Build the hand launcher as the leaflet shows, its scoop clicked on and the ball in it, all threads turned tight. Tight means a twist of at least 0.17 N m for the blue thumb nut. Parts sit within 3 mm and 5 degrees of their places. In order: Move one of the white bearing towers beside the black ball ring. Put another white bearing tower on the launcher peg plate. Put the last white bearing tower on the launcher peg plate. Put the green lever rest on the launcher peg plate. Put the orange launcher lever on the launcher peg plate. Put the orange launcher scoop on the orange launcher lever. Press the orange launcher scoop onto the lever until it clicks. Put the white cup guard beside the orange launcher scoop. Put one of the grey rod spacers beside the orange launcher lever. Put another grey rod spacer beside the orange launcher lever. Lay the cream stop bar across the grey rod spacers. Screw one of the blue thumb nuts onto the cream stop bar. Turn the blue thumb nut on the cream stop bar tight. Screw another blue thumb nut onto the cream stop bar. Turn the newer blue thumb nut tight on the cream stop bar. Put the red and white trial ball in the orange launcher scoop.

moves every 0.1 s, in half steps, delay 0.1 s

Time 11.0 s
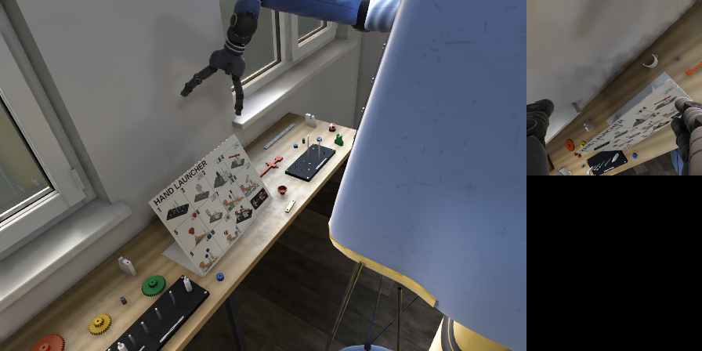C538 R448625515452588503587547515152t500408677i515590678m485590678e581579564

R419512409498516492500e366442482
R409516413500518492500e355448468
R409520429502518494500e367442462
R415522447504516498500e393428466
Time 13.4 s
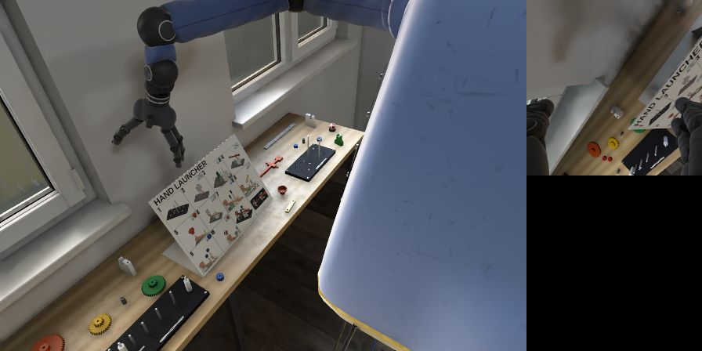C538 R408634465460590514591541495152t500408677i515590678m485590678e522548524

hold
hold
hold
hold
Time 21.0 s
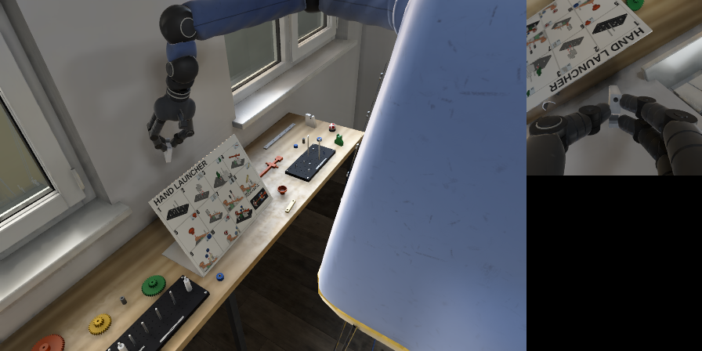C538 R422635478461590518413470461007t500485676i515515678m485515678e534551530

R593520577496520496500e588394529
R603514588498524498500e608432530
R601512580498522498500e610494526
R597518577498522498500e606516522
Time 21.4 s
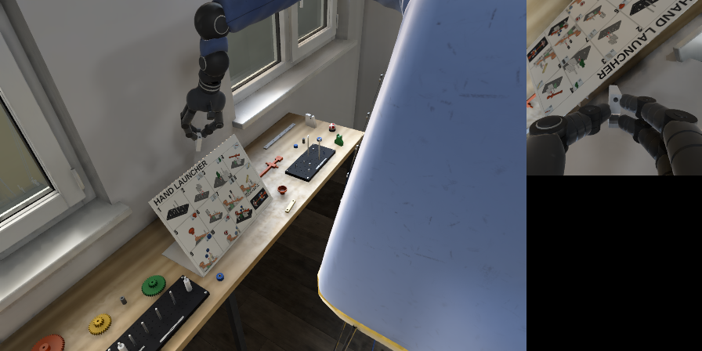C538 R443640495466591523407471477007t500485676i515515678m485515678e554536537

R593516577498522498500e606516518
R591516575500520498500e602508512
R593518575500520498500
R591514573500522498500
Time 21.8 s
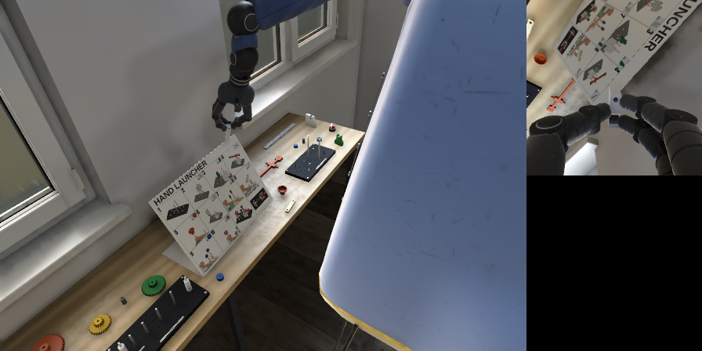C538 R464645513470592527405471493007t500485676i515515678m485515678e578538541

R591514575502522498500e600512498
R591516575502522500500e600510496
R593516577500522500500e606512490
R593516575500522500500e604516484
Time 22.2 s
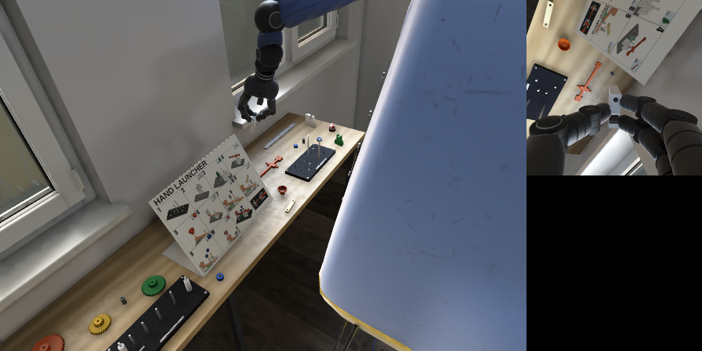C538 R482648529475592531404471507007t500485676i515515678m485515678e601541541

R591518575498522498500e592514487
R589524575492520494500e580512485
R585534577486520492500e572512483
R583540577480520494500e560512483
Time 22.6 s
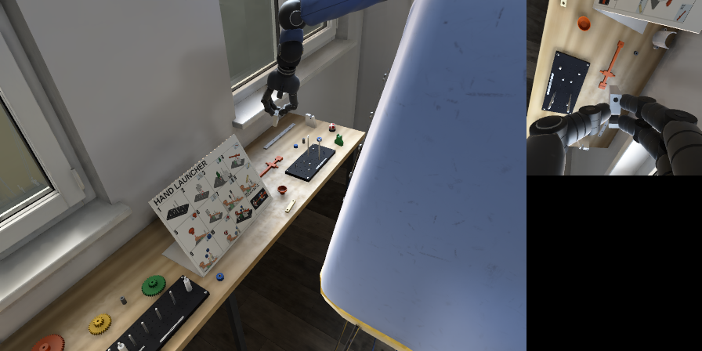C538 R505654549483594530407475525007t500485676i515515678m485515678e621543538

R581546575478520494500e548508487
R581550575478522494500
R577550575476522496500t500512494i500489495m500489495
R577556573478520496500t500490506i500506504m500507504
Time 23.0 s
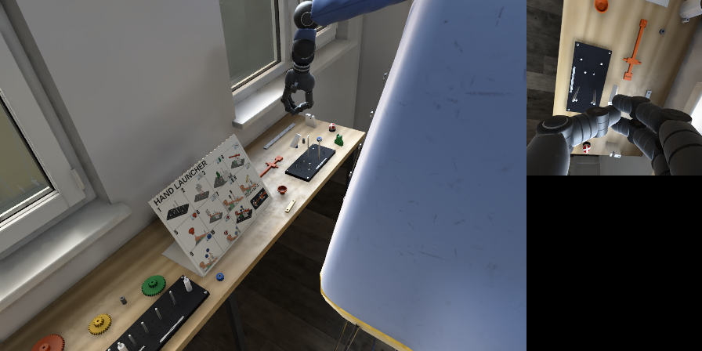C538 R523666566490598515411485544000t500497671i515506674m485506674e631546535

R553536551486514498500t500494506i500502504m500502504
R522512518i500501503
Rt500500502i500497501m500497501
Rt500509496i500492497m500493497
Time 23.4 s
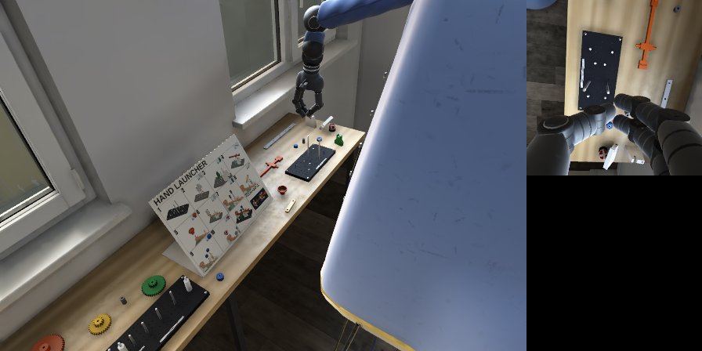C538 R532673575492600506415490552000t500491677i515509678m485509678e634548534

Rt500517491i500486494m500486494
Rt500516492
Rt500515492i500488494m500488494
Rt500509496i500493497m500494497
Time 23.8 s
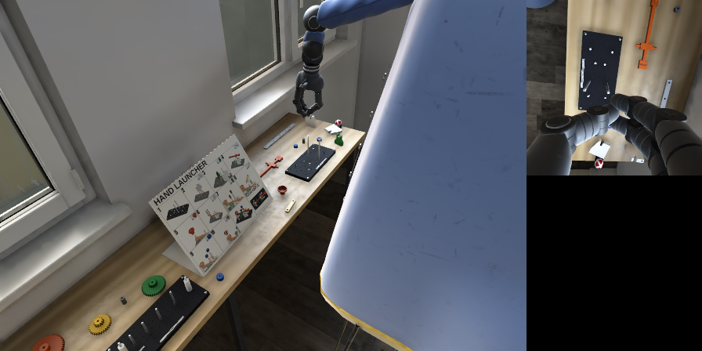C538 R532673575492600506415490552000t500495675i515505677m485505677e634548534

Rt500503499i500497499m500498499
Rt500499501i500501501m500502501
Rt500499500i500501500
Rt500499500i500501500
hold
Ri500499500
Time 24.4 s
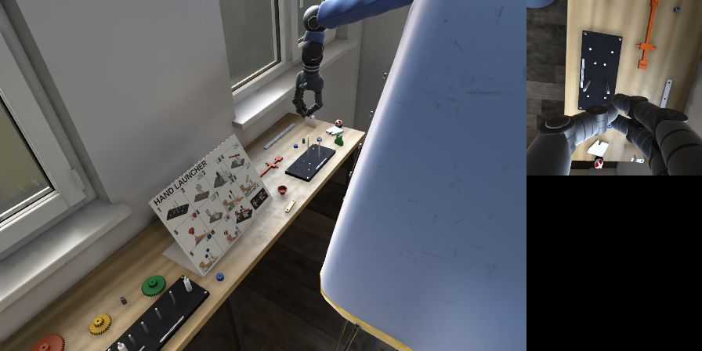C538 R532673575492600506415490552000t500493676i515506678m485507678e634548534

Rt500501500m500499500
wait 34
Rt500496502i500503501m500504501
Rt500482507i500514505m500514505
Rt500452510i500548508m500543508
Rt500430502i500574501m500570502
Rt500436494i500561497
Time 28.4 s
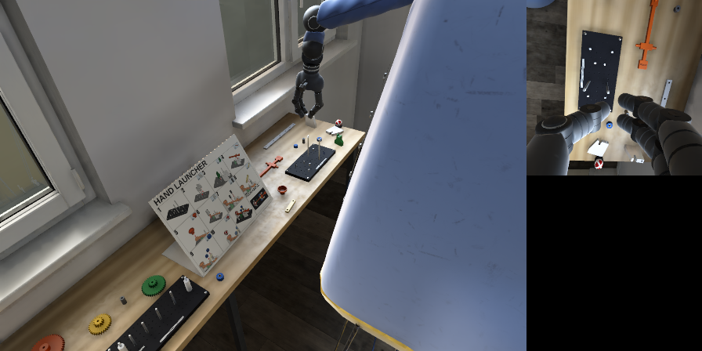C538 R532673575492600506415490552025t500474683i515522684m485522683e634548534

Rt500464493
Rt500481494i500519494m500522494
Rt500493497
Rt500495498
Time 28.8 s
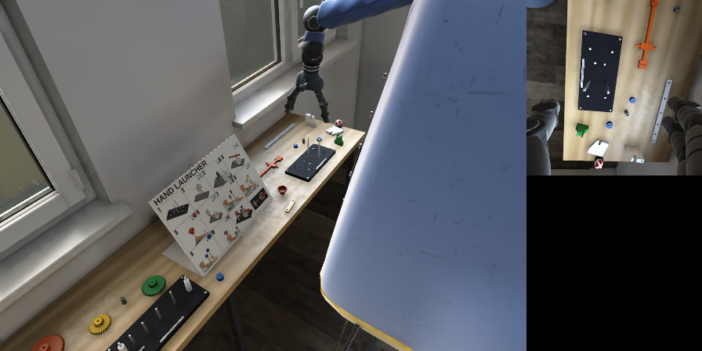C538 R532673575492600506415490552147t500413679i515583681m485581681e634548534

R504498502502494500500t500506499i500494499m500494499
R510504508504484500500t500511499i500489499m500489499
R516512516508474498500t500511499i500489499
R520518524512464496500t500509499i500490499m500491499
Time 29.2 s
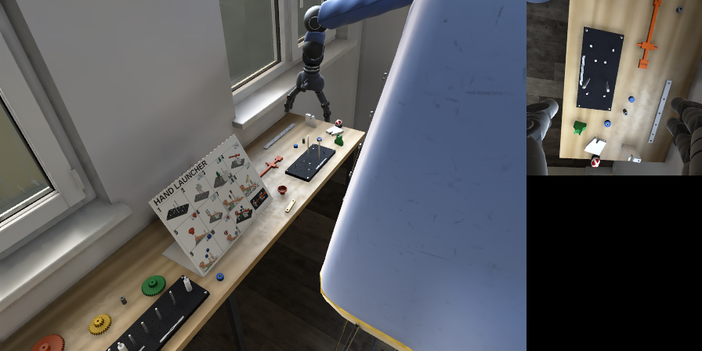C538 R533674576492599507412490547143t500416677i515582679m485582679e635548534

R524522530518456496500t500507500i500488500m500489500
R529526534524450494500t500506500i500488500m500489500
R531526536528448492500t500506500i500487500m500489500
R531526536528448490500t500507500i500488500m500489500
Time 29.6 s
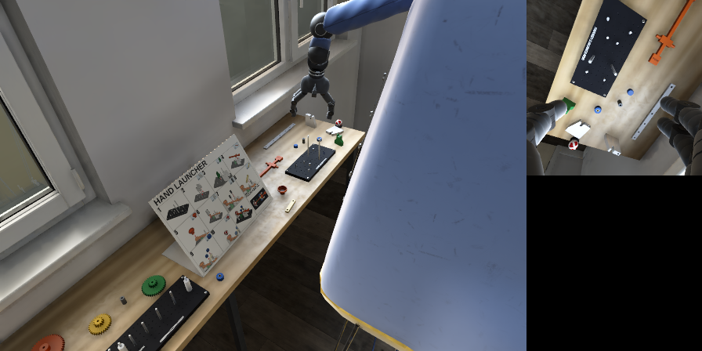C538 R538680584492598517402490515120t500426677i515568678m485569678e638549533

R531528536530446488500t500507500i500488500m500489500e516502494
R531528536530448486500t500508500i500488500m500489500
R531526538528448482500t500509500i500489500m500489500
R533530538526448478500t500509500i500495500m500490499
